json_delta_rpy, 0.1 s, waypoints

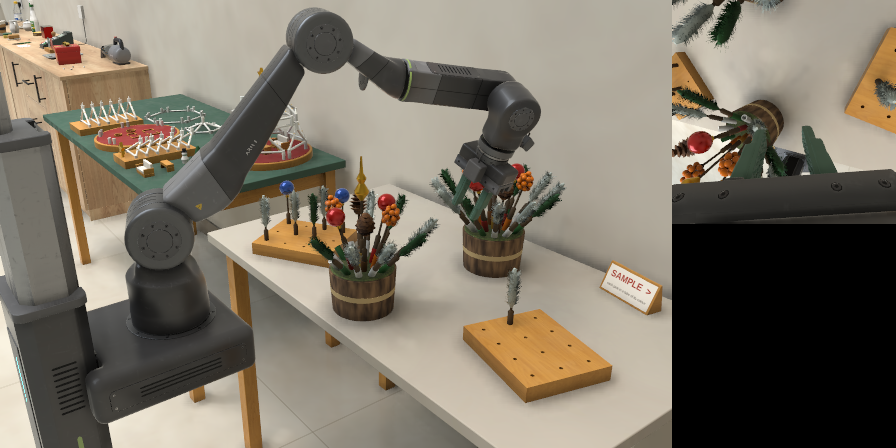R 615 -212 257, -10 37 -92, 9 -92 -38, 39. Base. Camera -312 -1103 756, 52 76 -39, 82 -57 -3

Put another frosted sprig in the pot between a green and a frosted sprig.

{"arm": {"position": {"x": 9.8, "y": -55.7, "z": 0.0}, "rotation": {"roll": -7.7, "pitch": -10.3, "yaw": -0.1}}, "base": {"forward": -0.1, "left": 0.1, "turn_left": 0.0}}
